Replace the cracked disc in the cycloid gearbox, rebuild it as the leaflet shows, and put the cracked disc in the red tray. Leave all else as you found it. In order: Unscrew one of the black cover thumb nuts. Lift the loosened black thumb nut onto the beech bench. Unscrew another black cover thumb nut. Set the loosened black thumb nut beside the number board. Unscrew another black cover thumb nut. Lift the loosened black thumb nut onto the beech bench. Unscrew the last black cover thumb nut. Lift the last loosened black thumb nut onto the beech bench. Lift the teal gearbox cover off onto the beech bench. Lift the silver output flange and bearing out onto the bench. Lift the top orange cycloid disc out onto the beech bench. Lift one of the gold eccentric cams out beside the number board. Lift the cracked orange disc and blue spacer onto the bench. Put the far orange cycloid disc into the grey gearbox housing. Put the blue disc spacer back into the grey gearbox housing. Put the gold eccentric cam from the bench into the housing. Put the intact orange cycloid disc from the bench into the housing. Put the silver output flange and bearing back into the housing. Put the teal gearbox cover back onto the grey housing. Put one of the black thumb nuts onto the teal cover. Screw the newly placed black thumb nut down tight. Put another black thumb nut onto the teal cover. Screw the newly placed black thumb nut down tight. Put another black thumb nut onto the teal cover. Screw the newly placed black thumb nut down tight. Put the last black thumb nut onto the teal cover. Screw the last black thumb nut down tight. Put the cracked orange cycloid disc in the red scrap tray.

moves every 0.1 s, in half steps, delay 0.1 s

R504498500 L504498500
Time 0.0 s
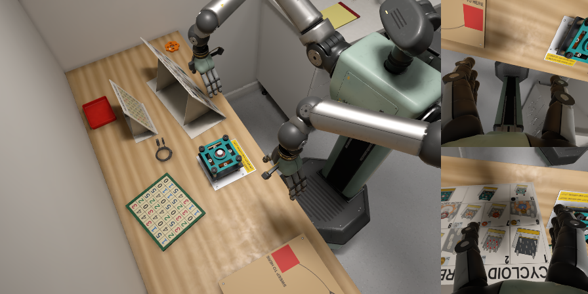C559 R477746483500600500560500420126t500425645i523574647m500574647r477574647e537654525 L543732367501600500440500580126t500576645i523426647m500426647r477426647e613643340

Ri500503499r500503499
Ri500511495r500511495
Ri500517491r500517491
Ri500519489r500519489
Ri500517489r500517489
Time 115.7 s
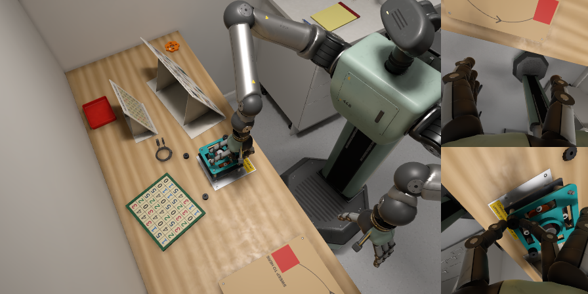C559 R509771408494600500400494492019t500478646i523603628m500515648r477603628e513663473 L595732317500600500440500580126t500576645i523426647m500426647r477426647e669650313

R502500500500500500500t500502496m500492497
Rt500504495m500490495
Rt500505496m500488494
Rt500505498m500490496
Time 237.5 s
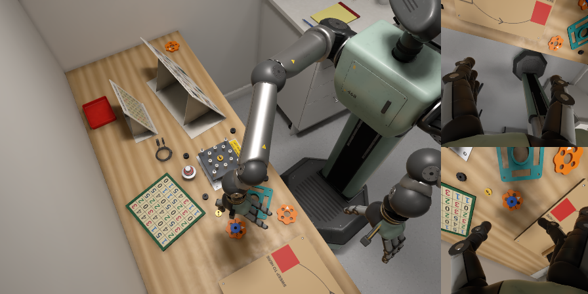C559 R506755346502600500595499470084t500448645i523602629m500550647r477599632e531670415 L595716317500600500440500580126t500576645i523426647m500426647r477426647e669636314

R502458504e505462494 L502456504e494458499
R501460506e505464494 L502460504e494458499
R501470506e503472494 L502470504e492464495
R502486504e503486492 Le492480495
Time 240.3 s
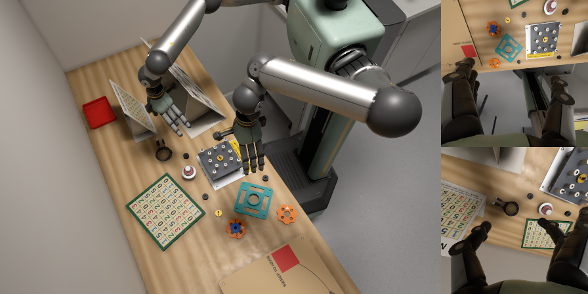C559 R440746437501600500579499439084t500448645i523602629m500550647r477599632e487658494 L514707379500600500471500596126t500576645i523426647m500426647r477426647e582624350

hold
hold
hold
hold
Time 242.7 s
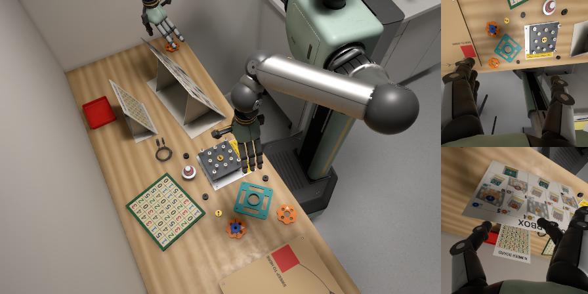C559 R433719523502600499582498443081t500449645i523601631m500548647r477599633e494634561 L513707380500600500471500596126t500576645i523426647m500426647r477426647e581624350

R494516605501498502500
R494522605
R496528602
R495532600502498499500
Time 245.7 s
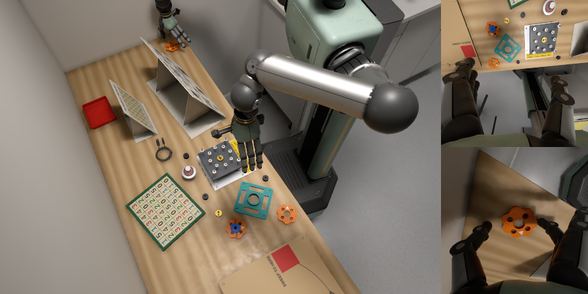C559 R428791600502600500586498448081t500449645i523601631m500548647r477599633e493687580 L513707380500600500471500596126t500576645i523426647m500426647r477426647e581624350

hold
hold
R501490498500534500500
R503482495500570500500
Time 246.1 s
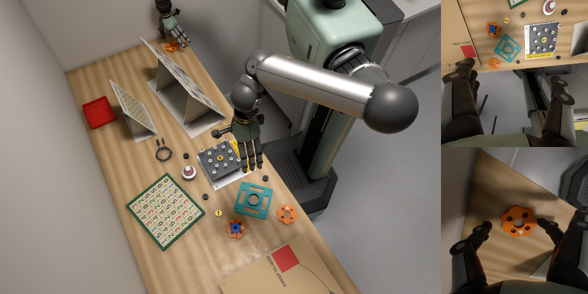C559 R428790600502600500584498446081t500449645i523601631m500548647r477599633e493687580 L513707380500600500471500596126t500576645i523426647m500426647r477426647e581624350

R502478493500586500500
R502478491500592500500
R503482489500592500500
R502484485500592500500
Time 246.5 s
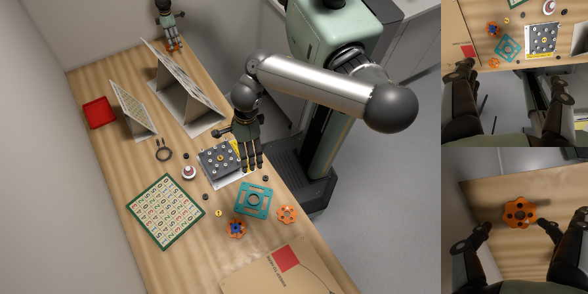C559 R427787599500600499534499406081t500449645i523601631m500548647r477599633e494687582 L513707380500600500471500596126t500576645i523426647m500426647r477426647e581624350

R500490484500594500500
R500500484500594500500
R501508489498594501500
R502514493498590501500
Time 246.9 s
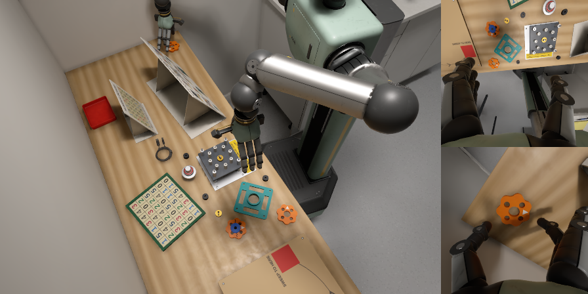C559 R427786596499600499466499406081t500449645i523601631m500548647r477599633e496688584 L513707380500600500471500596126t500576645i523426647m500426647r477426647e581624350

R503518497498566501500
R503520497498538501500
R503512497501516502500
hold
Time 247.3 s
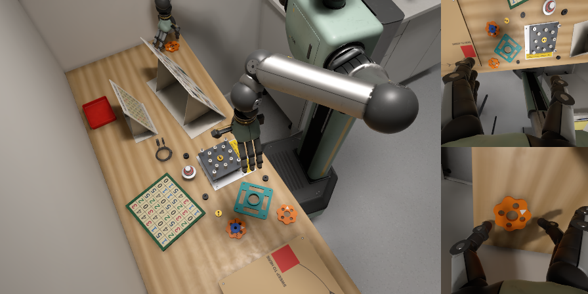C559 R427791595498600499430498429081t500449645i523601631m500548647r477599633e496692583 L513707380500600500471500596126t500576645i523426647m500426647r477426647e581624350

R504496499500500500500
hold
hold
R504508499
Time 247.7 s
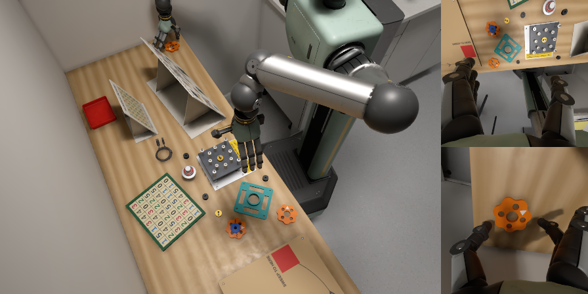C559 R427791595498600499429498429081t500449645i523601631m500548647r477599633e496693583 L513707380500600500471500596126t500576645i523426647m500426647r477426647e581624350

R504520499
R504526499
R504524499
R503514497
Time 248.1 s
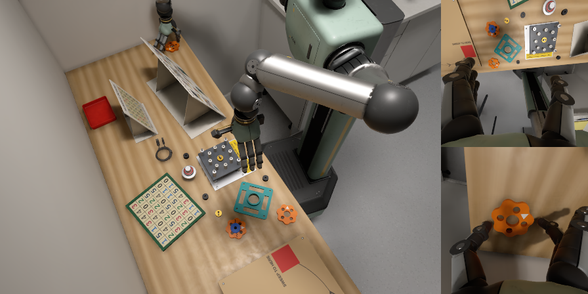C559 R427795595498600499429498429081t500449645i523601631m500548647r477599633e495695582 L513707380500600500471500596126t500576645i523426647m500426647r477426647e581624350

hold
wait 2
Rt500502500i500502498m500499500
Rt500505500m500496500
hold
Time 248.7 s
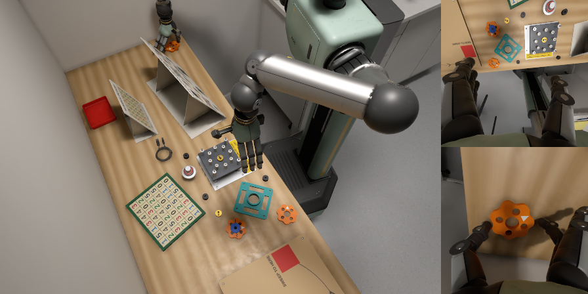C559 R427796595499600500430499429081t500449645i523600631m500548647r477599633e494696580 L513707380500600500471500596126t500576645i523426647m500426647r477426647e581624350

Rt500505500m500496500
Rm500496500
Rm500495500
Rt500505500
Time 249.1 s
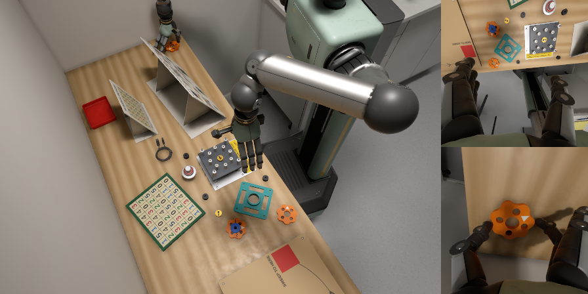C559 R427796595499600500430499429075t500451645i523600632m500544647r477599633e495696580 L513707380500600500471500596126t500576645i523426647m500426647r477426647e581624350

Rm500500499
Rt500504500m500496499
Rt500507500i500500499m500490499r500501499
Rt500510500i500496503m500485499r500498502
Ri500494505m500487499r500495504
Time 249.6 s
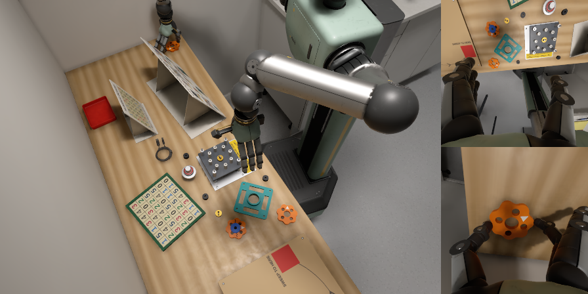C559 R427796595499600500430499429072t500451645i523598633m500541646r477598633e495696580 L513707380500600500471500596126t500576645i523426647m500426647r477426647e581624350

Rt500513500i500494504m500487499r500494504
Rt500512500i500496503r500494504
Rr500495504
Ri500502498r500503498
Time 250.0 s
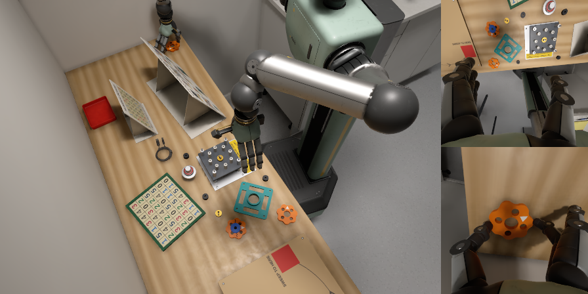C559 R427796595499600500430499429071t500452645i523591639m500540647r477591638e495696580 L513707380500600500471500596126t500576645i523426647m500426647r477426647e581624350

Rt500510500m500486498r500505497
Rr500503498
Ri500502498r500502498
Ri500502499r500502498
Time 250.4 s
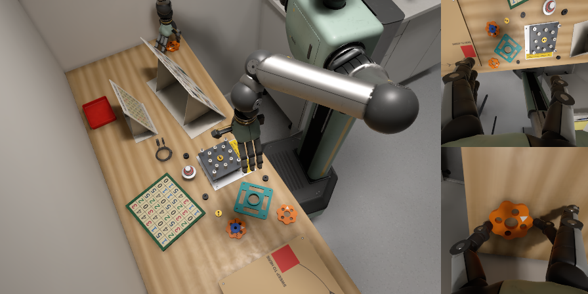C559 R427796595499600500430499429071t500451645i523589640m500540646r477594636e495696580 L513707380500600500471500596126t500576645i523426647m500426647r477426647e581624350

Rr500502498
Rt500508500r500502498
hold
hold
hold
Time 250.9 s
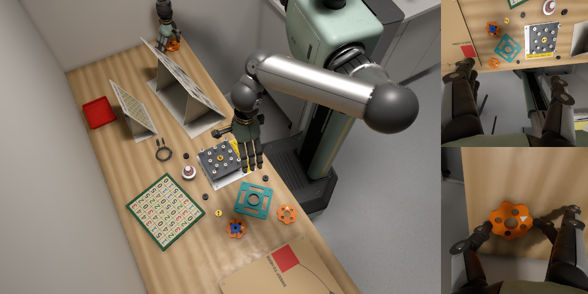C559 R427796595499600500430499429071t500451645i523590640m500540646r477590639e495696580 L513707380500600500471500596126t500576645i523426647m500426647r477426647e581624350

R502488499i500504497
R502472499499494502500
R503450497501464502500i500504497e510462522
R505434495501430502500i500505497
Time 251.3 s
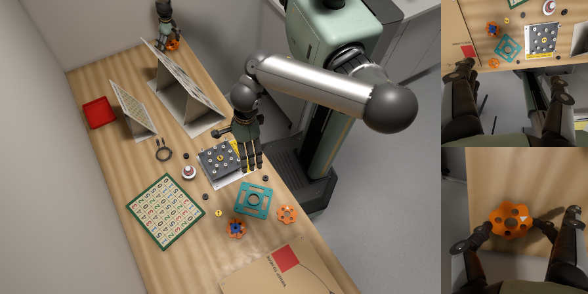C559 R427793595498600499433498426071t500451645i523591639m500540646r477590639e495694582 L513707380500600500471500596126t500576645i523426647m500426647r477426647e581624350

R506426490502412501500
R509426485502408501500i500504497
R507426480502406501500
R508428477502406499500e502458508
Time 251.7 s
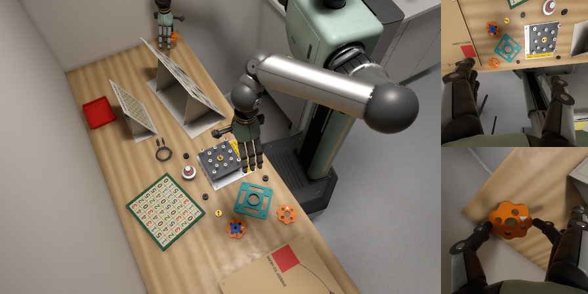C559 R427778593498600499492499400071t500451645i523595635m500540646r477590639e499684588 L513707380500600500471500596126t500576645i523426647m500426647r477426647e581624350

R509430473502406499500e500446506
R510430468502406501500e505448503
R512434466502406501500e505458503
R513436463502406499500e501462498
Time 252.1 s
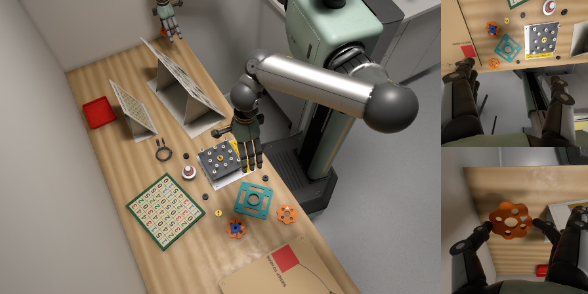C559 R429763587498600499559501419071t500451645i523596635m500540646r477590639e501674591 L513707380500600500471500596126t500576645i523426647m500426647r477426647e581624350

R512438460502406499500e498460492
R513438455502404501500e500460494
R514440453502404501500e501470496
R516444452502406499500e497468490
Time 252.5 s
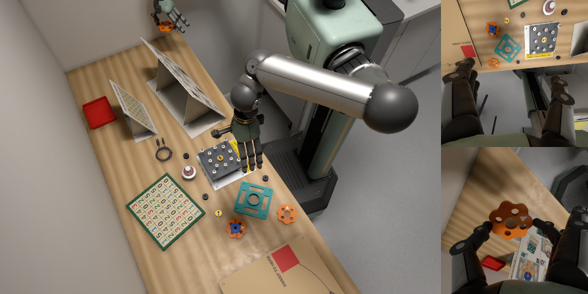C559 R431750578498600500597501478071t500451645i523596635m500540646r477590639e503665592 L513707380500600500471500596126t500576645i523426647m500426647r477426647e581625350

R516446450502406499500e494462485
R515446448500406500500e496460485
R515448446500406500500e495462483
R517452446502408499500e495462481
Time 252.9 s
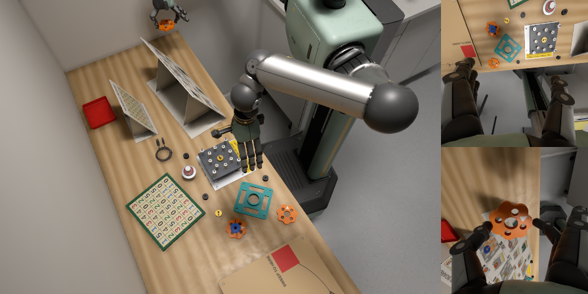C559 R434739568499600500589501546071t500451645i523596635m500540646r477590639e503658590 L513707380500600500471500596126t500576645i523426647m500426647r477426647e581624350

R518452444500406500500e492462477
R518452442500408500500e494462477
R520452433500430500500e492458471
R523448422500454500500e491454465
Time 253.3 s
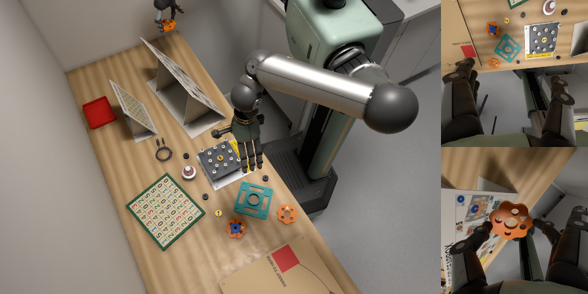C559 R437729555500600500541500591071t500451645i523596635m500540646r477590639e503650587 L513707380500600500471500596126t500576645i523426647m500426647r477426647e581624350

R525448413500478500500e492454461
R527450408e492448453
R528454402e493440444
R527460400e491448442
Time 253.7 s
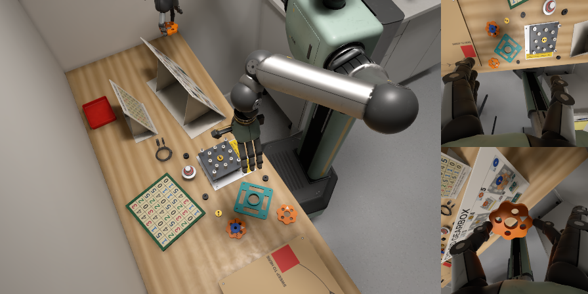C559 R442719536500600500527500596071t500451645i523596635m500540646r477590639e502639579 L513707380500600500471500596126t500576645i523426647m500426647r477426647e581624350

R529472399e485466444
R528486402e480480447
R525506415
R518522435
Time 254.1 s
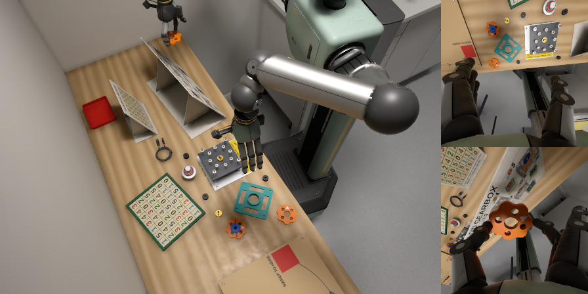C559 R447714515499600500527500596071t500451645i523596635m500540646r477590639e500631568 L513707380500600500471500596126t500576645i523426647m500426647r477426647e581624350

R511530464
R507526488
R504514499
hold
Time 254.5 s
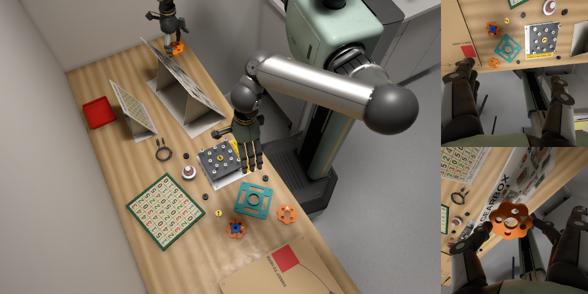C559 R449720508500600500527500596071t500451645i523596635m500540646r477590639e496632564 L513707380500600500471500596126t500576645i523426647m500426647r477426647e581624350

R502498501
hold
hold
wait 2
R501500504
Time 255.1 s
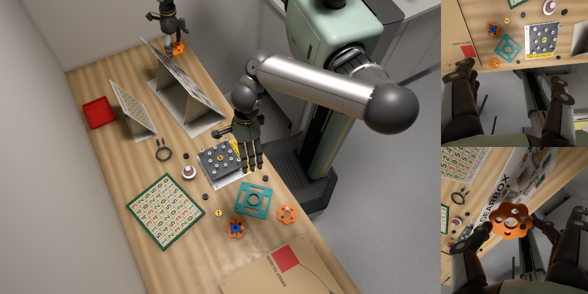C559 R449720508500600500527500596071t500451645i523596635m500540646r477590639e496633564 L513707380500600500471500596126t500576645i523426647m500426647r477426647e581624350

hold
hold
hold
B499503502
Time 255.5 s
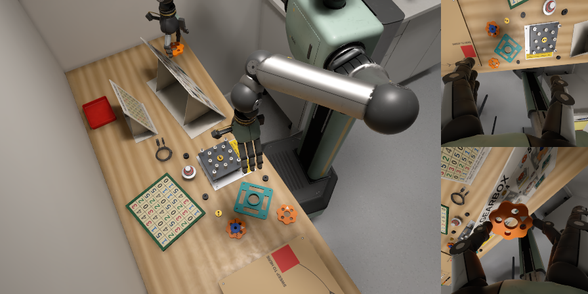C559 R449721508500600500527500596071t500451645i523596635m500540646r477590639e496633564 L513707380500600500471500596126t500576645i523426647m500426647r477426647e581624350

B496511510
B491524522
B486536533
R513490485502498502500 B482546541
